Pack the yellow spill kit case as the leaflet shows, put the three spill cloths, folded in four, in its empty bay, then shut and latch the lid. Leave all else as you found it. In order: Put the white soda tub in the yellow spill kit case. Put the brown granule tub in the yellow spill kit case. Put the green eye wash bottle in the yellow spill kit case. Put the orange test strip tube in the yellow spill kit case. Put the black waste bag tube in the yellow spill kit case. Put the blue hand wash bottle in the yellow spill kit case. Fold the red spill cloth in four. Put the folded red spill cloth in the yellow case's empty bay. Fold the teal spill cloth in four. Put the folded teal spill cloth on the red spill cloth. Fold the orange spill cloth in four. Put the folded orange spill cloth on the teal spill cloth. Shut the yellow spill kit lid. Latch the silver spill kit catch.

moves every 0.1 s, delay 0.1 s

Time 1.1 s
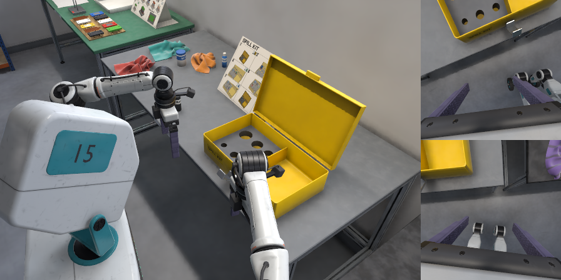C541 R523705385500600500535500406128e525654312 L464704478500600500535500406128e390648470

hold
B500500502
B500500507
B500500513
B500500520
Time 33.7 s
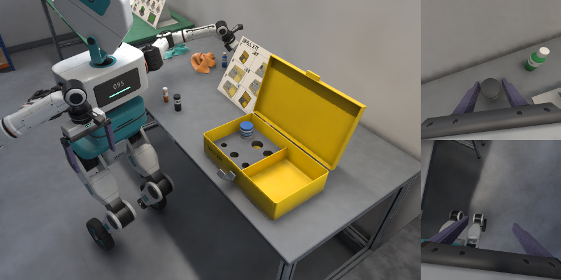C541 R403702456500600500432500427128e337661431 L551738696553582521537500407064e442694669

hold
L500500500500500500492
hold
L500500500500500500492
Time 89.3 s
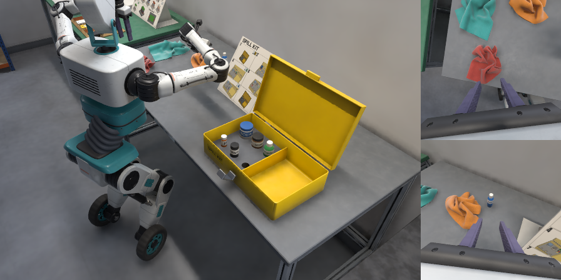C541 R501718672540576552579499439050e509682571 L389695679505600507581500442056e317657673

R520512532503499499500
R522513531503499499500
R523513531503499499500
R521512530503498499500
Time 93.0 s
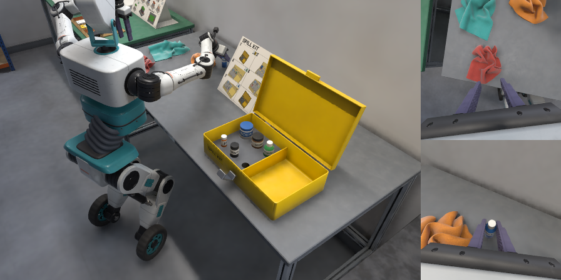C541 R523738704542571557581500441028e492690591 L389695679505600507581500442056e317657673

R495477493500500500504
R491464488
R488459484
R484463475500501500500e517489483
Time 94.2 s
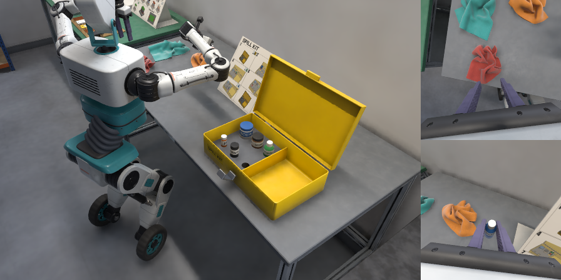C541 R504710666547570554576500434028e511679566 L389695679505600507581500442056e317657673

R505493450499508501500
R513495450499508500500
R518497451500508500500
R520498451500508500500
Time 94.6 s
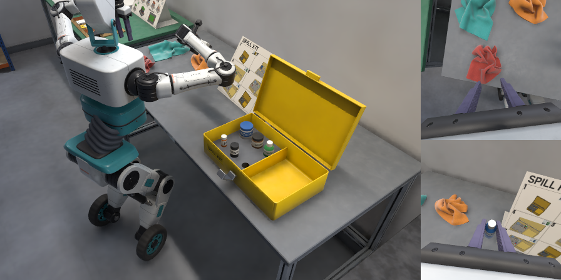C541 R506707647551570549569500428028e515678555 L389695679505600507581500442056e317657673

R520497452499509500500
R520497452499509501500
R521497452499508501500
R520497452499508500500
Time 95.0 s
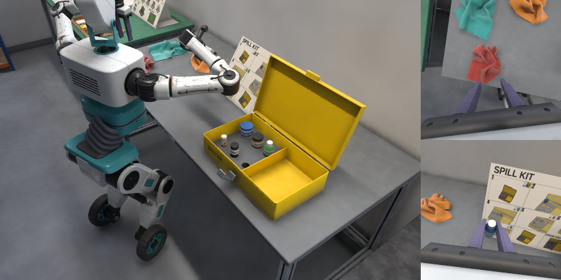C541 R514706626557570543560500420028e518678538 L389695679505600507581500442056e317657673

R519498454499508500500
R515498464500506500500
R510499476500504500500
R505499489
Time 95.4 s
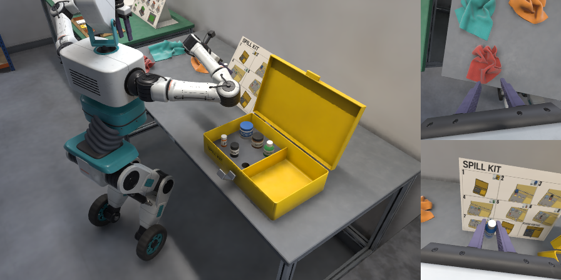C541 R523705607560571537552501414028e517678519 L389695679505600507581500442056e317657673

R501500497499501500500
R500500500
hold
B500500499
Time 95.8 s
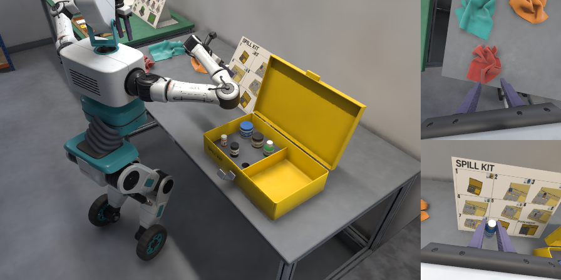C541 R524705604561571535550500413028e517678517 L389695679505600507581500442056e317657673

B498500491
B494500475
R500500499 B490500459
R500500498 L501499499 B487501446
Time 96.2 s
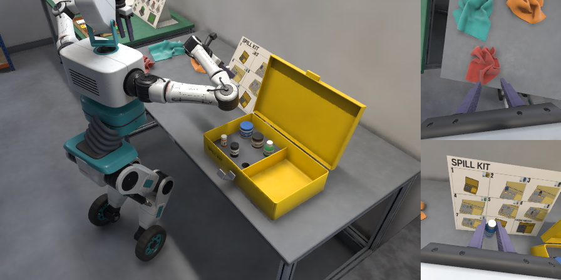C541 R525705598563571533547500412028e515678512 L392695679506600507579500439056e320657674

R500500498 B485501437
L501500500 B484501433
B484501436
B486501443
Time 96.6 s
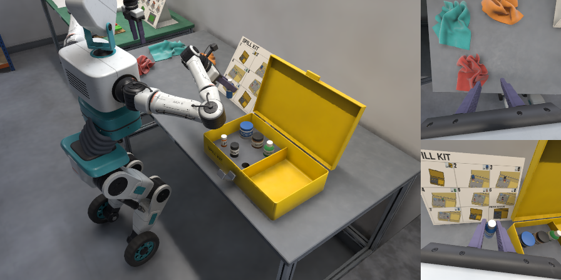C541 R525705567568571521530500405028e500678483 L410695670507600506567500426056e339657679

B489500455
B493500470
R501500501 L499500500 B497500487
R500500502 L498501501
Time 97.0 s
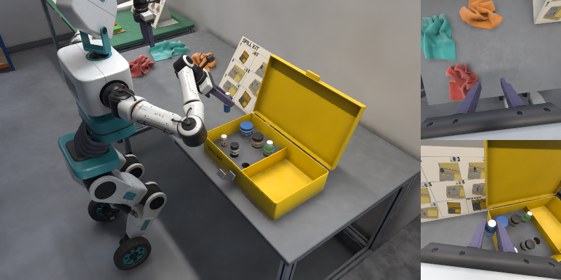C541 R522705543570571512516500401028e484678463 L423694661507600505556500417056e353657681

R500500502
hold
hold
hold
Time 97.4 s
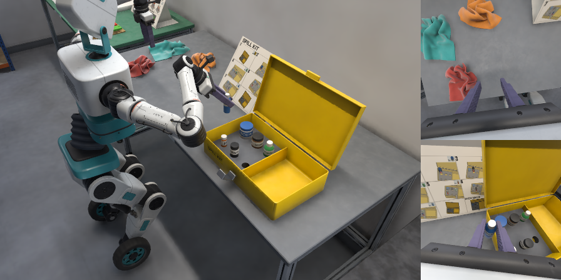C541 R522705543570571511516500401028e485678464 L423695661507600505556500417056e353657681

hold
R503500490
R506501478500499500500
R509502468500498500500
R511502461500498500500
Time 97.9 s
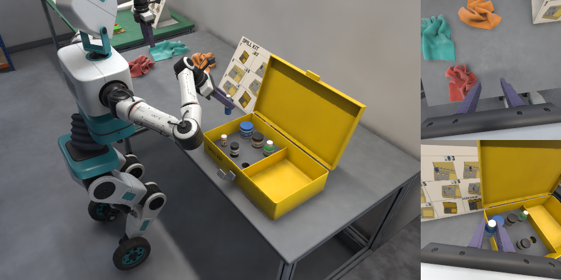C541 R523705538570571511516500401028e481678458 L423695661507600505556500417056e353657681

R512501457500498500500
R511501457500498500500
R511502457500498500500
R512502457
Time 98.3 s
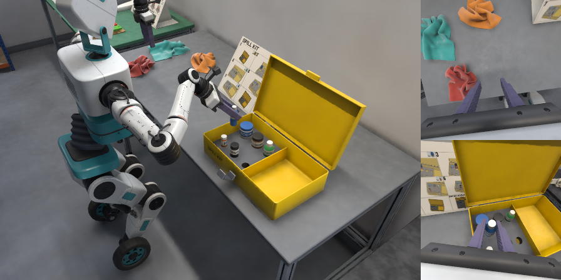C541 R528706520569571514520500402028e462677441 L423695661508600505556500417056e353657681

R512502457500498500500e459499482
R512502457500498500500e463502486
R512504457500498500500
R511508460500498500500
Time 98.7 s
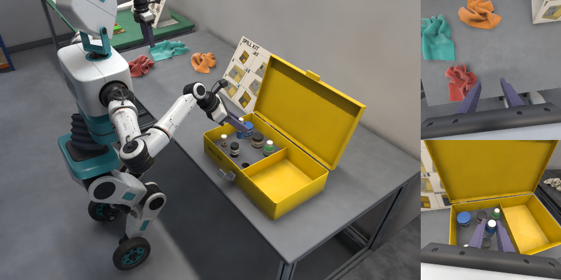C541 R534707501569571516523500403028e443676432 L423695661507600505556500417056e353657681

R508521470500496500500
R504534482500494499500
R501539491499494499500e487501498
R500535496499496500500e493502498
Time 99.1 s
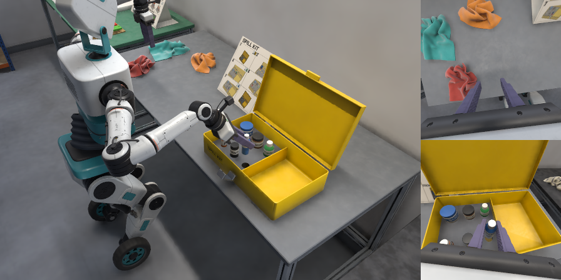C541 R538716488568571521529500404028e432675430 L423695661508600505556500417056e353657681

R500525499500498500500e499502500
R499515500
R499506500
hold
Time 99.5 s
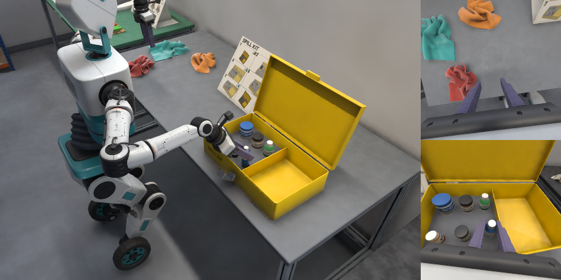C541 R538727487567570523533500406028e430676429 L423695661507600505556500417056e353657681

R500500500
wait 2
R500500500
hold
R501501501
R502502501
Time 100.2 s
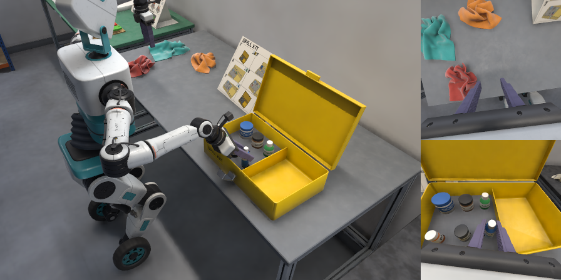C541 R538728487567571523533500406028e430676429 L423695661507600505556500417056e353657681

R502502501
hold
R501500500
hold
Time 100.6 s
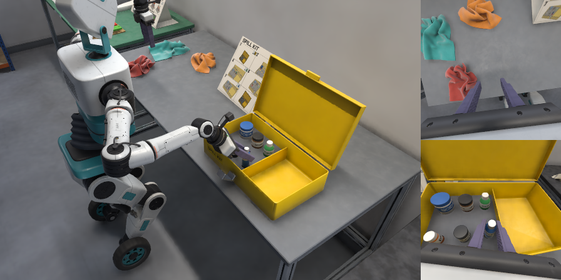C541 R538728488567571523533500406028e431676429 L423695661507600505556500417056e353657681

hold
hold
R500502501
R500505500
R499508500
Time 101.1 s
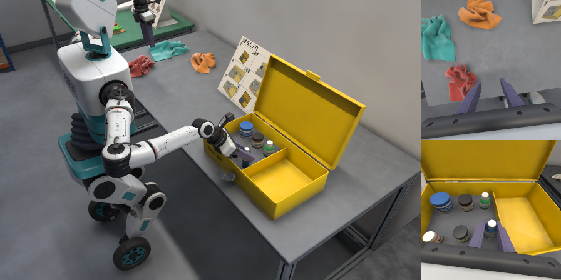C541 R539729488567571523533500406028e432676429 L423695661507600505556500417056e353657681

R499510500
R499512500
R500511499500500501500
R500508499
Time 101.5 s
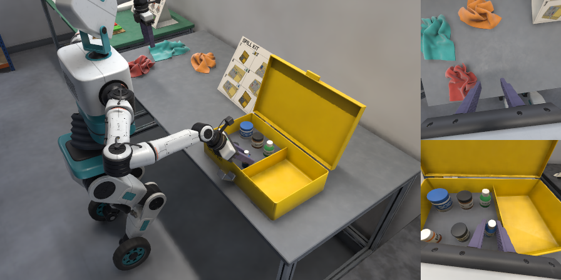C541 R538734488567570523533500406028e432676429 L423695661507600505556500417056e353657681

R499505500
hold
R499501500
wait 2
R500500499500500500510
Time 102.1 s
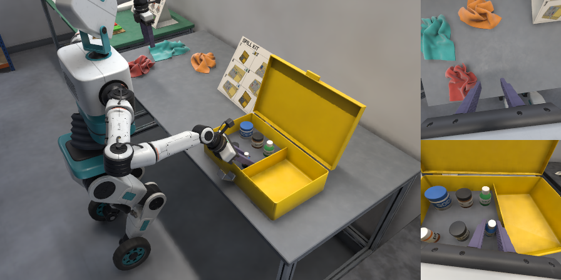C541 R538735488567571523533500406028e432676430 L423695661507600505556500417056e353657681

R500500499500500500509
hold
R499500500
hold
hold
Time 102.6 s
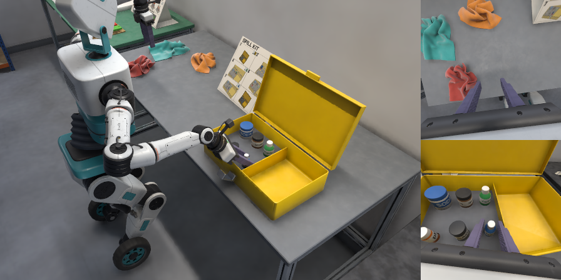C541 R538736488567571523533500406037e432676430 L423695661507600505556500417056e353657681

hold
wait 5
R500496500 L500496500
R500489500e501491500 L500489500e500490500
R500482500e501481500 L500481500e500481500
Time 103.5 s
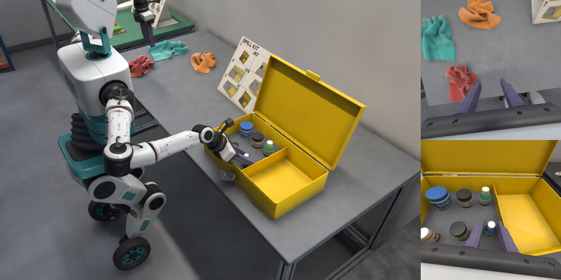C541 R538734488567571523533500406037e432676430 L423694661507600505556500417056e353657681

R500476500e501477500 L500476500e500477500
R500473500e500478500 L500473500e501476499
R500475500e500479500 L500476500e501478499
R500481500e501481500 L500482500e500481500
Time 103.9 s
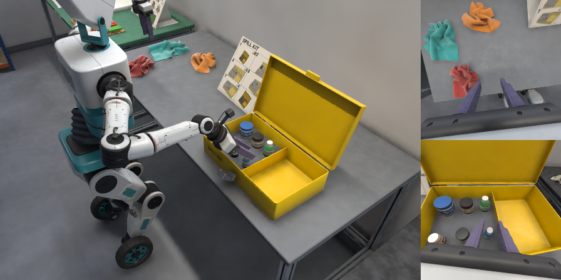C541 R538722488567571523533500406037e432665430 L423681661508600505556500417056e353645681

R500482500e501481500 L500482500e500481500
R500481500e501481500 L500481500e500481500
R500482500e501481500 L500481500e500481500
R500481500e501481500 L500481500e500481500
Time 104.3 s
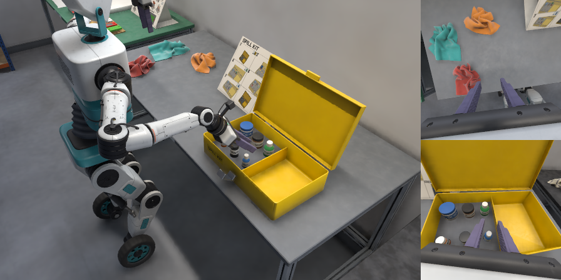C541 R538715488567571523533500406037e432658430 L423674661507600505556500417056e353639681

R500481500e501481500 L500482500e500481500
R500486500e501481500 L500486500e499483501
R500493500e501487500 L500493500e499489501
R500498500
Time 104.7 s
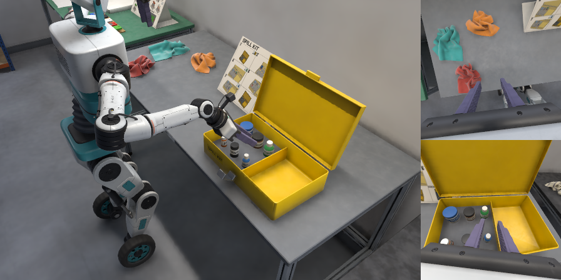C541 R538708488567571523533500406037e432650430 L423667661507600505556500417056e353631681

hold
hold
hold
hold
R500500501
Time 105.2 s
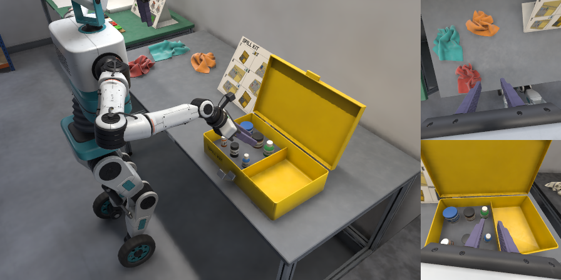C541 R538708488567571523533500406037e432649430 L423667661507600505556500417056e353630681

R500499504502500501500
R499498508504500501500
R498497513506501501500
R497496518509501502500
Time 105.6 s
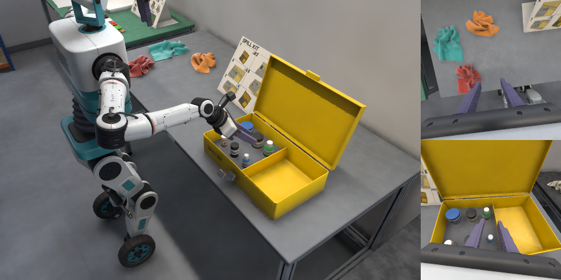C541 R538707490566570526533504406037e433649430 L423667661507600505556500417056e353630681

R497495523512501503500
R496493527515501504500
R495490531517501505500e506497502
R494487534519502506500e507496502
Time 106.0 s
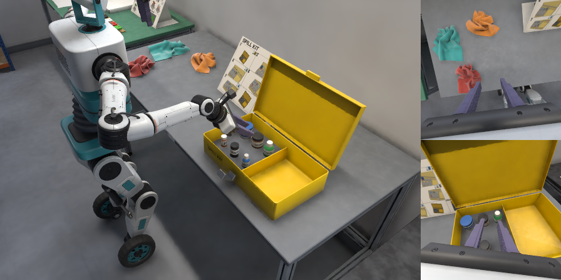C541 R536705501563567538530524408037e434649430 L423667661507600505556500417056e353630681

R493485537521503507500e506498501 L500500500
R493480539524503508500e507499502
R492477540525503510500e506499501
R492474541527504511500e508499502
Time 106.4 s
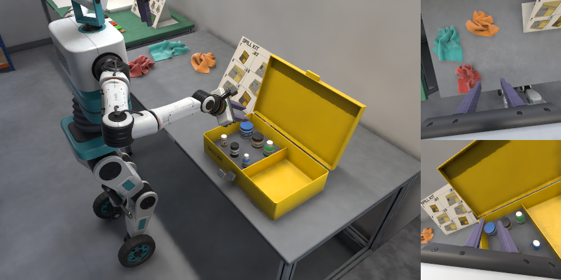C541 R533697517558559557521557420037e437648431 L423667661508600505556500417056e353630681

R492471541529504513500e507500501
R492467539530505515500e508498502
R493465536530506517500e510501503
R495462535532506518500e510501503
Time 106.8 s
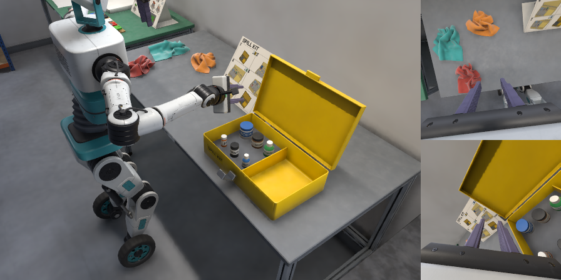C541 R530684534552542574500587451037e441647432 L423667661507600505556500417056e353630681

R497460531533507520500e511499504
R499462526533507523500e511501504
R501462522533507525500
R504465518533508527500
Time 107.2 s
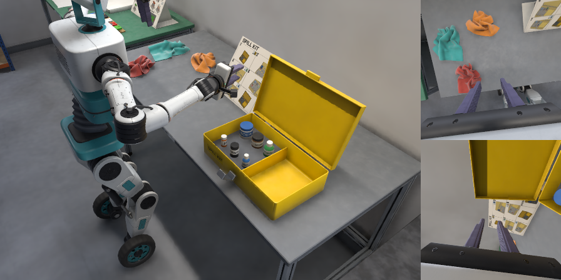C541 R529667547551519584466594500037e445647433 L423667661507600505556500417056e353630681

R507469514533509529500
R510474510532509531500
R512480506531509532500e511502504
R513488504530510534500e511504504
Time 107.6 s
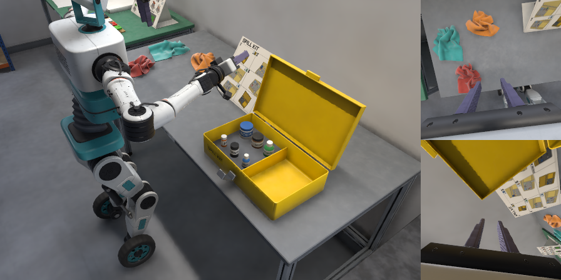C541 R532655552558503582432558546037e450647435 L423667661507600505556500417056e353630681

R512497502529510536500
R511506502527510537500
R509514501525511538500
R505522502523511539500
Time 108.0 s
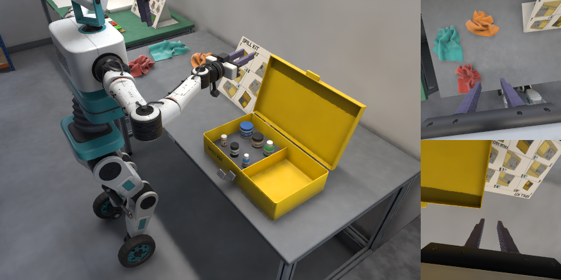C541 R538655553568505573427491568037e455648437 L423667661507600505556500417056e353630681

R500527503521510539500
R495531504519510539500
R490532505517510539500
R484533507515509538500
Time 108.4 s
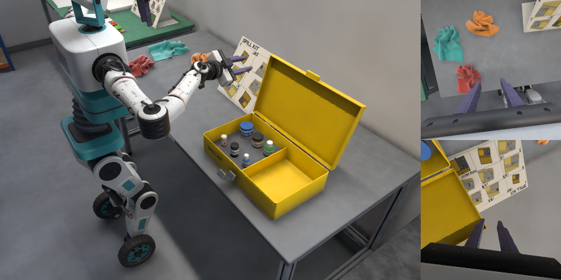C541 R536669555569529566468430564037e461649441 L423667661507600505556500417056e353630681

R479532508513508537500
R475529509512507537500
R471525510511507536500
R468522511510506534500
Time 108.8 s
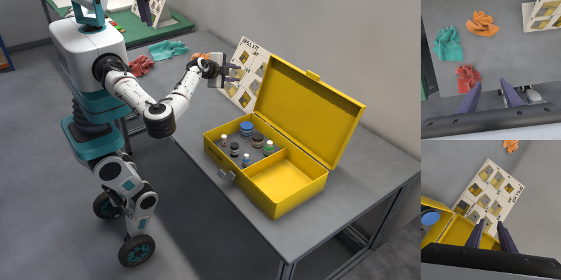C541 R527680558556550566514415552037e464650442 L423667661507600505556500417056e353630681

R465517511508505533500
R463513511507505532500
R462509511506504531500
R462506511505503529500
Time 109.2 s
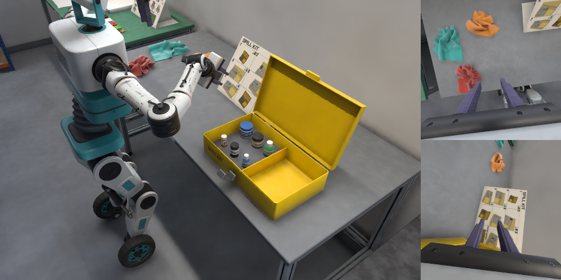C541 R511687563534564569558428539037e467651444 L423667661507600505556500417056e353630681

R463503509504502527500
R463500508503502526500
R465497507502501524500
R467495507502500522500
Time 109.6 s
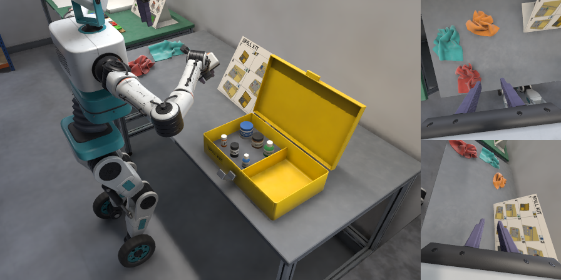C541 R495688567509569572583455532037e469652446 L423667661507600505556500417056e353630681

R469494505501500520500
R471493504501500518500
R474493503500499516500
R478493502500499514500
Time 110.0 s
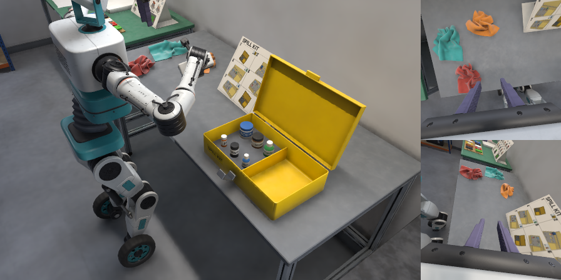C541 R482685569489568573593481532037e470652447 L423667661507600505556500417056e353630681

R482493502500499512500
R485494501500499510500
R489496500500500507500
R492497500500500505500
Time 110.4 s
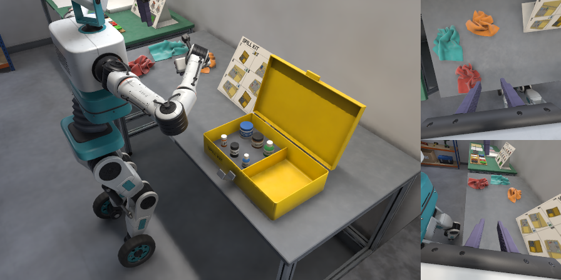C541 R474682569477565572594497533037e472652449 L423667661507600505556500417056e353630681

R495498500
hold
hold
hold
L492507505500498500500
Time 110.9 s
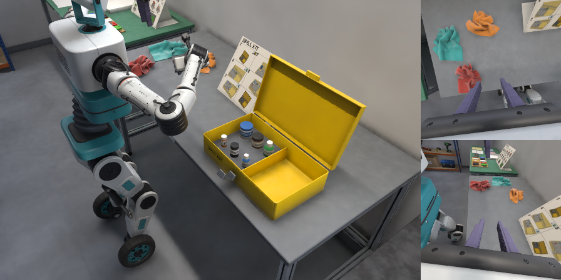C541 R472682569475564572595500533037e472652449 L423667661507600505556500417056e353630681

L484516511499495500496
L475524517499492501500
L470528520499490501493
L467530521499489501500
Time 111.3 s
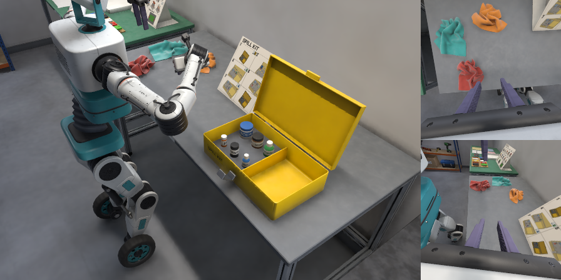C541 R473682569475564572595500533037e472652449 L413677668506600504564499424049e341637682

L467531521499489501500
L467531521499490501500
L467531521499490501495
L467530522499489502500
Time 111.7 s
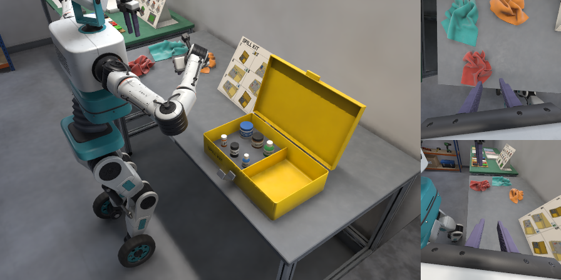C541 R473682569475564572595500533037e472652449 L400689676505600504575499433044e328644680

L467530522499489502497
L468531521499489501500
L468531521499489501497
L467530521499490501500
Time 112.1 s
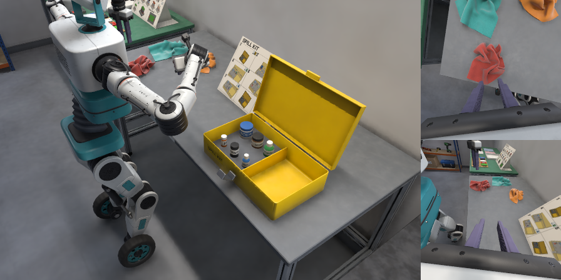C541 R473682569475564572595500533037e472652449 L385702685503600502585499447038e313650673

L467530521499490501500
L467531521500489501500e480508483
L469532521500489501496e484508485
L476534517500492501500
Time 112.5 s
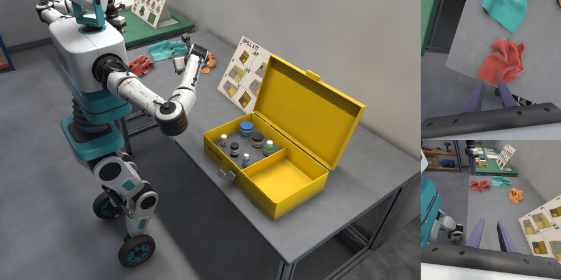C541 R472682569475564572595500533037e472653449 L371716694501600501592500461034e302654666

L483538511500495501500
L490540506
L497537503500499500500
L500528500
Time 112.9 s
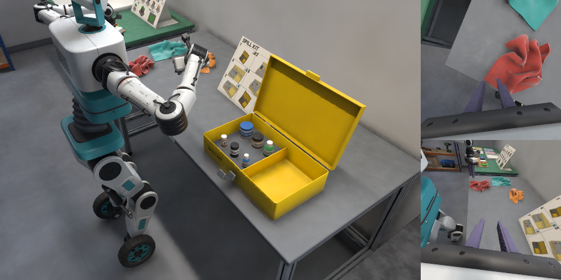C541 R473682569475564572595500533037e472652449 L364735698500600499595500468034e300654663

L500519500
L500509500
hold
hold
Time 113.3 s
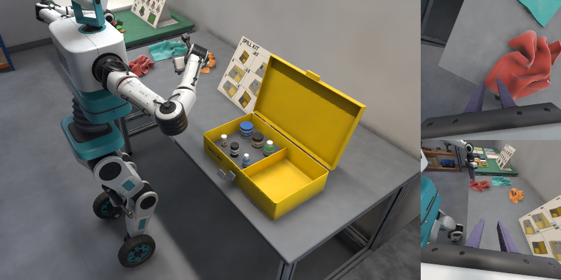C541 R473682569475564572595500533037e472652449 L364740699500600500595500468034e301654664

L500503500
L500507500
L500511500
L500513500
L501514500
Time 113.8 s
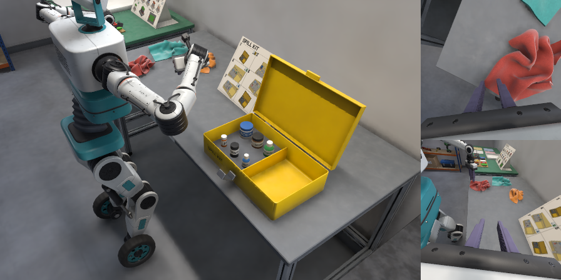C541 R473682569475564572595500533037e472652449 L364743698500600500595500468034e301653665

L500514500
L500511500
L500507500
R500500501 L499507500
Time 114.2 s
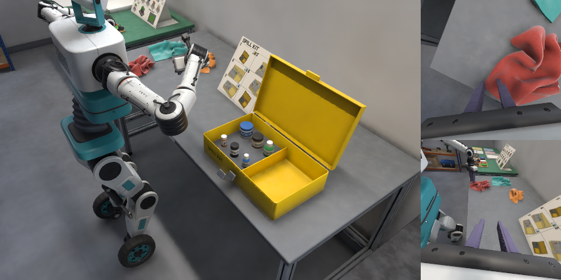C541 R473682569475564572595500533037e472652449 L364748699500600500595500468034e303653666

hold
hold
L499504499500500501493
L499502499500500501490
